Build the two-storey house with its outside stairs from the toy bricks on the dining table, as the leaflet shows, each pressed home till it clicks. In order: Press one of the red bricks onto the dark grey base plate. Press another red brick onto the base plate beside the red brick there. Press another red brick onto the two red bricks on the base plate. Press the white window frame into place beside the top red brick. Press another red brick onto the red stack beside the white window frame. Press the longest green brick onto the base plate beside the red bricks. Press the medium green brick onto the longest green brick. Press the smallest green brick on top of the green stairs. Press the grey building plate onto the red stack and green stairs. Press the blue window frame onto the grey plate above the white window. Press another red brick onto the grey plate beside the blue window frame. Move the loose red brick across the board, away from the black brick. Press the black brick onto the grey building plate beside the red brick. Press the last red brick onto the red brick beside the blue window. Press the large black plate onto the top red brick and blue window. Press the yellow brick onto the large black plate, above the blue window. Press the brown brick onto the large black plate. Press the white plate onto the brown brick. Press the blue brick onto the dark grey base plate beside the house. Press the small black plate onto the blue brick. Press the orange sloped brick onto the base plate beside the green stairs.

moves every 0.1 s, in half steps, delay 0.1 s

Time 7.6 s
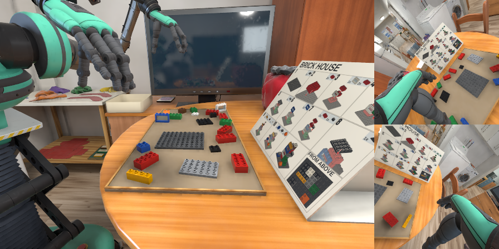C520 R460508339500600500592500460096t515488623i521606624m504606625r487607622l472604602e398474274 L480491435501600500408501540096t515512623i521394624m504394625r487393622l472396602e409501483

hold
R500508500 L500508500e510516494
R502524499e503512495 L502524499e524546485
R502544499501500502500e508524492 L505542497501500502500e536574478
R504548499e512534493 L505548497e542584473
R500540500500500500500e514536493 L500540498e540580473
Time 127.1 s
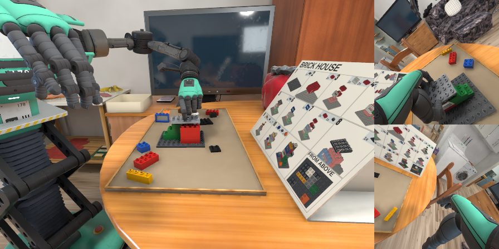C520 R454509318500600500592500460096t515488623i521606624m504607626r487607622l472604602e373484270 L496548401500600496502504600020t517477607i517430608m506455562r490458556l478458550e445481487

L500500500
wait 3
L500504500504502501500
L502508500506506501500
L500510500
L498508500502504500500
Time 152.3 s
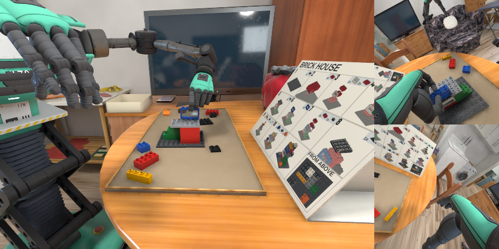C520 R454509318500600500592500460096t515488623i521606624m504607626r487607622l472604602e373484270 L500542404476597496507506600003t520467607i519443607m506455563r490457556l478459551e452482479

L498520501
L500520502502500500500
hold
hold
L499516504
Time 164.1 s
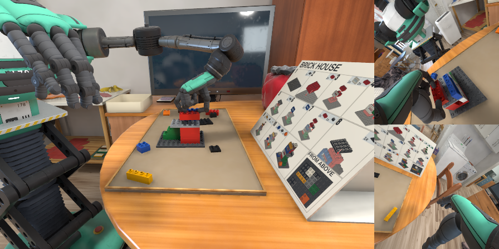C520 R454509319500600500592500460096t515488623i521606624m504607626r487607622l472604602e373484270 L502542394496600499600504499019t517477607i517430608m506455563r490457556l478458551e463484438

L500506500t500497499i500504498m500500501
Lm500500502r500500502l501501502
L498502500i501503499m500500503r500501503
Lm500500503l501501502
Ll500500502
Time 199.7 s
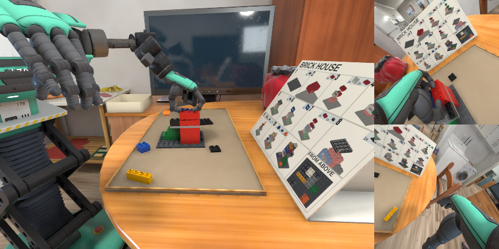C520 R454510318500600500592500460096t515488623i521606624m504607626r487607622l472604602e372484270 L497541394504600498400504502019t516477606i517429608m507455562r490458556l478458551e451483479

L502528500500500506500
L502534500
L502540500502502507500
L502542500502502509500
L502542500
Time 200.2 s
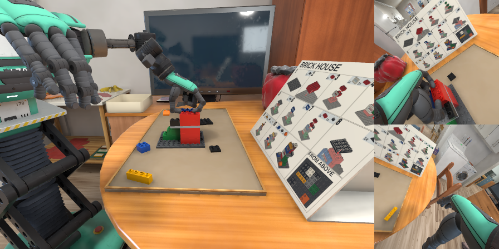C520 R453509319500600500592500460096t515488623i521606624m504607626r487607622l472604602e372484270 L497542394502600497400502502020t516477605i517429606m507455562r490458556l478458551e451484479

L502542500502500507500
hold
hold
L500530500501500502500t501496500i501505500r500499500
L498518500502500499500t500499500i500502500
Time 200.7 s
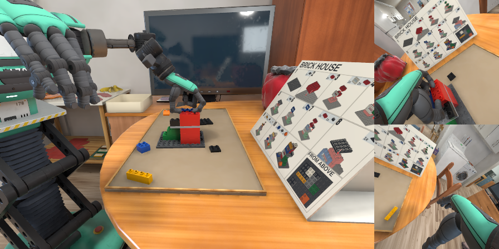C520 R453509319501600500592499460096t515488623i521606624m504607626r487607622l472604602e372484270 L497542394502600497400502502020t516477605i517429606m507455562r490458556l478458551e451484479

L498506500502502499500t500501500i500499500r500501500
L498496500t500502501i500499500r500501500
L498492500t500503501i500498500
hold
Lt500502500m500500501r500500501l500500501
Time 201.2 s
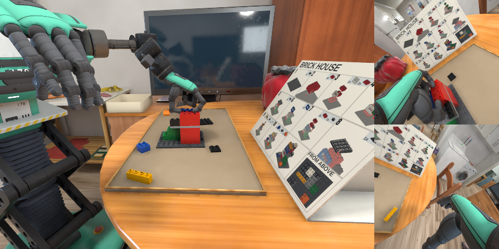C520 R454510318500600500592500460096t515488623i521606624m504607626r487607622l472604602e372484270 L497541394503600498400503503022t516478605i517427606m507455562r490458556l478458551e451484479

Lt500502501i500499501m500501505r500500503l500502503
Lm500502507r500501504l501503505
Lm500502507r500501507l500501503
Lm500500506l501502503
L500502500r500501504l501501503
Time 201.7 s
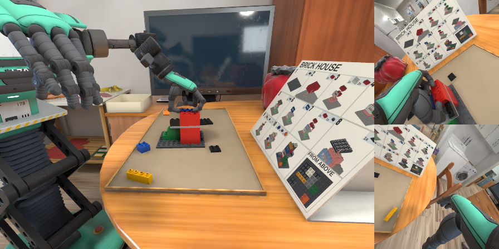C520 R454510318500600500592500460096t515488623i521606624m504607626r487607622l472604602e372484270 L497541394503600498400503503024t516481606i517425607m507457569r490459561l478460555e451484479

Li499500501m499499503r500500502
Ll500500502
Lm500500501
Li500499500l500500501
hold
L500492502i500501499
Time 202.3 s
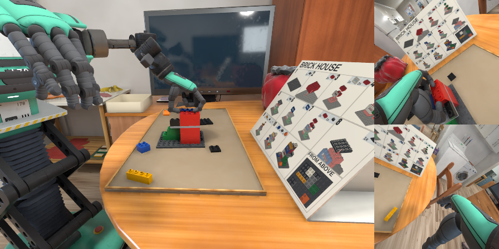C520 R454510318500600500592500460096t515488623i521606624m504607626r487607622l472604602e372484270 L497541394503600498400503503025t516481606i516426608m506456574r490459565l479461559e451484479

L500480502t500497500i500504499m500500499e500486502
L505476514500508500500t500493499i501507498m500500497r500500497l501499498
L512484536500524500500t500491499i501509498
L520494561500542500500t500501500i499498501m500500501r500500501l500500501
L526504579500556500500t500504501i499495502
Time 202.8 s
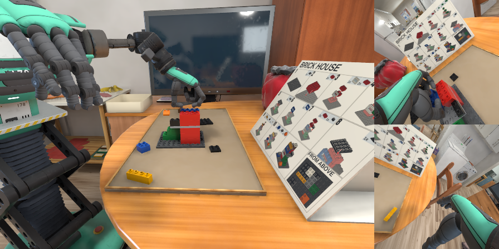C520 R454510318500600500592500460096t515488623i521606624m504607626r487607622l472604602e372484270 L498538399503600498401503513014t516474605i518433605m506456572r490459563l479461557e448482483

L527510587500562502500
L529514590500562502500m500500501
L529514590500562500500
L529514590498564500500
L531512590498564500500
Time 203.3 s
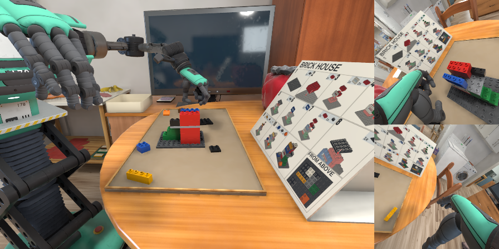C520 R454510318500600500592500460096t515488623i521606624m504607626r487607622l472604602e372484270 L505540420501600498421502561021t516479606i517428608m506456574r490459566l479461559e432485500

L531512590499564498500
L529516588500564498500
L527524587500564498500
L524544576498558500500
L520570559498546500500
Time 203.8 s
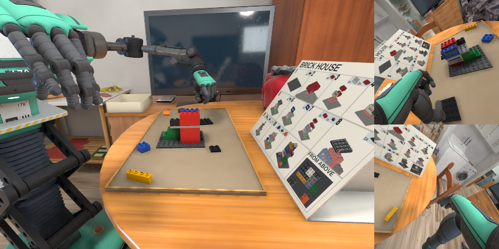C520 R454510318500600500592500460096t515488623i521606624m504607626r487607622l472604602e372484270 L513545443501600497464503593021t516479606i517427608m506456574r490459566l479461559e430486501

L513584538500530500500e538510471
L506578518500514498500
L503554505500504498500
L498532500
L500514500
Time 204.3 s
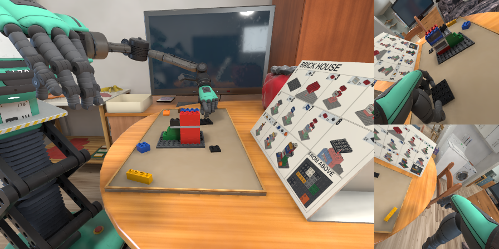C520 R454510318500600500592500460096t515488623i521606624m504607626r487607622l472604602e373484270 L515563450500600496482504598021t516479606i517427608m506456574r490459566l479461559e438488495

L498508500
hold
hold
L500500500
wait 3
L498504500
